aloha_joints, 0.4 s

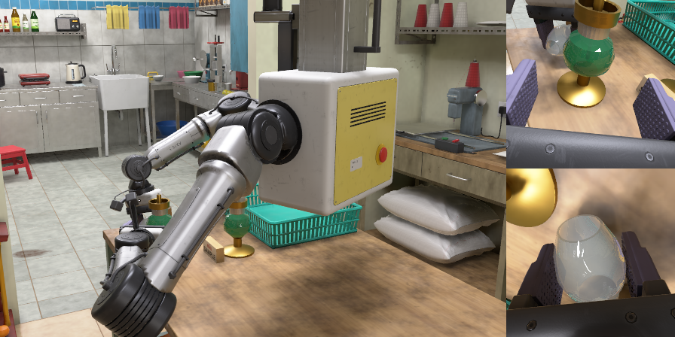R joints 87 -5 -117 62 -69 73 136, 519 80 858, -22 -4 -98, 93 28 -22, 57. L joints -14 57 -21 128 132 -12 90, 373 203 923, 58 -81 -7, -81 -59 0, 94. Torso joints 337. Base. Camera -612 1037 1400, 60 -76 -25, -78 -62 0
[-0.236, 0.998, -0.358, 2.239, 2.299, -0.208, 1.578, 1.00, 1.518, -0.091, -2.046, 1.090, -1.200, 1.266, 2.367, 0.60, 0.337, 0.000, 0.000, 0.000]

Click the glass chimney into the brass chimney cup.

[-0.236, 0.998, -0.358, 2.239, 2.299, -0.208, 1.578, 1.00, 1.543, 0.032, -1.931, 1.204, -1.138, 1.165, 2.368, 0.50, 0.337, 0.000, 0.000, 0.000]
